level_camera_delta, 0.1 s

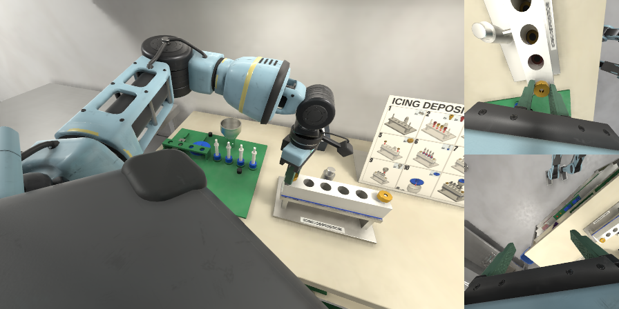R 424 104 -125, 0 100 0, -67 0 75, 110. L 166 391 339, 0 100 0, -66 0 -75, 28. Base. Head 48 43. Camera 1409, 0 68 74, 100 0 0

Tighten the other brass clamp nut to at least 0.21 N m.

R500500500 L500500501500525500488 B500500500 E500500
